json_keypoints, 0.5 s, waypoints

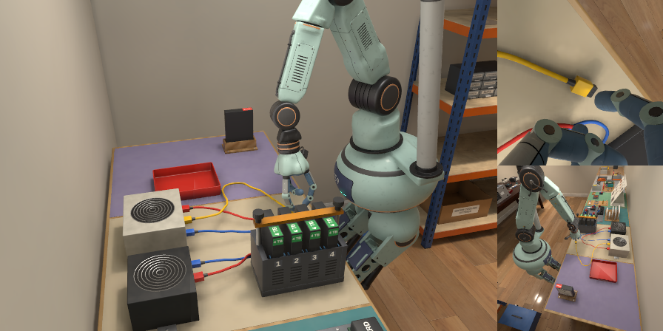R 270 197 58, -8 26 -96, -31 91 27, 36, tips 0 29 102, 21 12 146, -21 12 147. Base. Camera 602 1166 757, -17 -85 -49, -98 21 -2
{"arm": {"points": [279.5, 165.7, 173.4, 278.1, 171.1, 50.3, 261.0, 222.0, 65.4], "thumb": [0.0, 28.6, 102.5], "index": [21.2, 12.2, 146.5], "middle": [-21.4, 11.9, 146.9]}, "base": [0.0, 0.0, 0.000]}

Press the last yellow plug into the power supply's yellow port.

{"arm": {"points": [276.3, 162.8, 149.8, 275.0, 167.6, 26.6, 257.4, 219.4, 41.9], "thumb": [0.0, 28.4, 101.5], "index": [21.4, 11.5, 146.2], "middle": [-21.6, 12.1, 147.0]}, "base": [-0.6, 0.0, 0.000]}
